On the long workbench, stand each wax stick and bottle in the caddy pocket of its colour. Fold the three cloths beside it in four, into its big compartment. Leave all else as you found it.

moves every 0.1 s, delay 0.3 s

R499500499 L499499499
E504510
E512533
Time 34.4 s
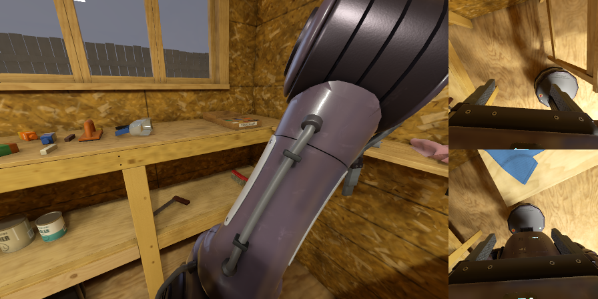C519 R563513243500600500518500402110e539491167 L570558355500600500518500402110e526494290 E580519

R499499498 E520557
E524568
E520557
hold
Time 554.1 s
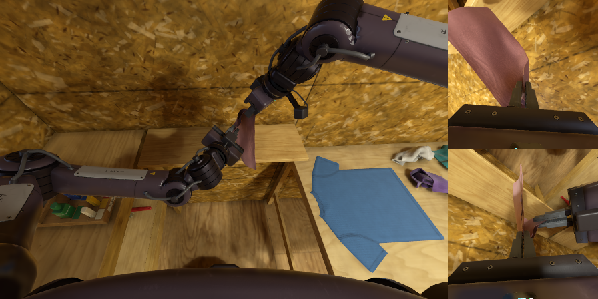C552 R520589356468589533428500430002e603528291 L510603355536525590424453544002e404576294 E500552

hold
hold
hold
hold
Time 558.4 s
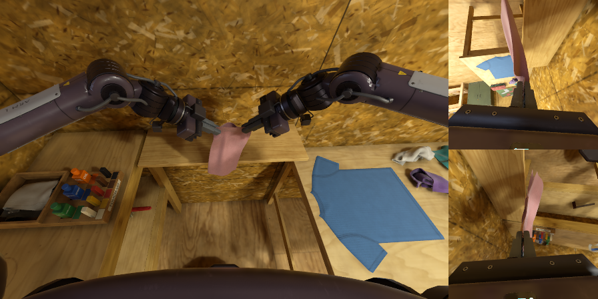C552 R516597347431571516505526404002e616539281 L497597346569569521495475597002e389555286 E500552

R502502499501501499500 L498502499
R502504500502501499500 L498504499502500500500
R502506500503501499500 L498505500504500500500
R502508500504501500500 L498507500505500500500
R502509500505501500500 L498508500506499500500
R502511500506501500500 L499510501507499500500
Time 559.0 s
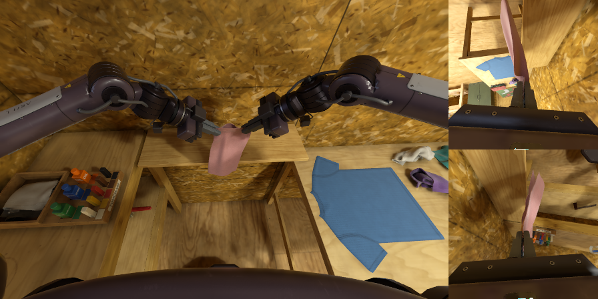C552 R516598348432571518505529404002e617540280 L497598346569568523496472596002e389556286 E500552

R501513501507500500500 L499513501508500500500
R501515503509500500500 L498515502509500500500
R501516505510501500500 L498516504510499500500
R500518508511501500500 L499517508511499501500
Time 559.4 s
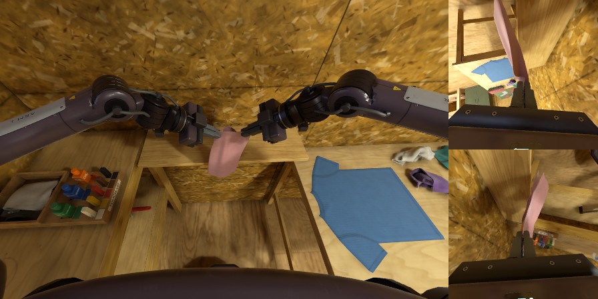C551 R516602348431568524504537407002e618542279 L497603347569566529496464593002e387558285 E500552

R500518512512501500500 L498518512512500501500
R499518519512501500500 L498518519513500500500
R498519526511501500500 L497519526513500500500
R498519531510501500500 L496519530511499500500
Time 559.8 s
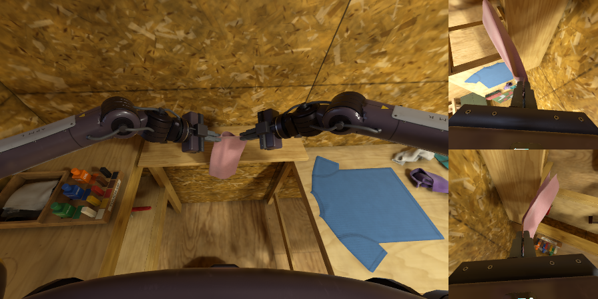C551 R516610352431564534504551414002e619546279 L497610350568562538496450587002e386562283 E500552

R498519533509501500500 L496519532509499500500
R498517533507501501500e483509519 L496517532507500500500
R498514531505501501500 L497514531506500500500e514506513
R498510528504501500500 L497512528504499500500
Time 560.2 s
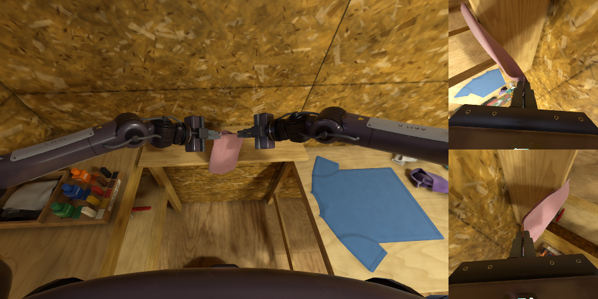C551 R515618364431557544504564423002e616551283 L496618362568555548497437577002e388567283 E500552

R499509525 L497509525503499501500
R499506523502500500500 L497507523
R499504521502500500500 L497504521502499500500
R499503518 L497504517
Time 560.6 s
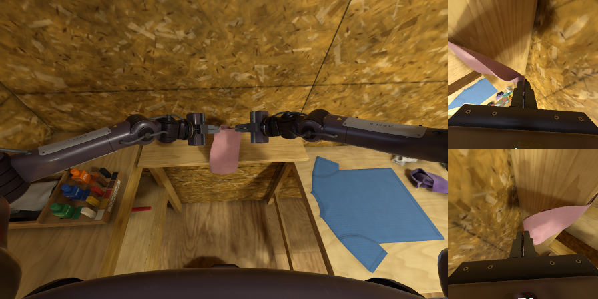C552 R513625378430553548503569428002e607556291 L495625377568552552497431573002e395570289 E500552

R499502515 L498503514501500500500
R499501511501501500500 L498502511501500500500
R500501508 L499501508
R501500505 L499500505
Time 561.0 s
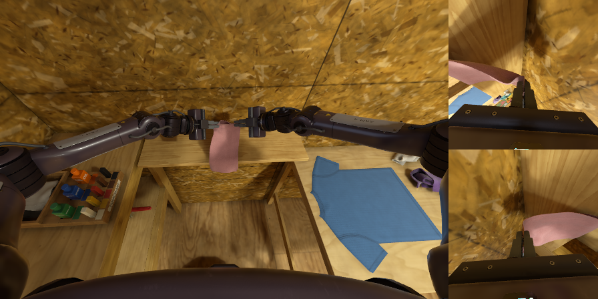C552 R513627386430552549503570429002e603557295 L494627385568551553497430571002e398571291 E500552

R501500502 L499499502
L499499500
R500499499
hold
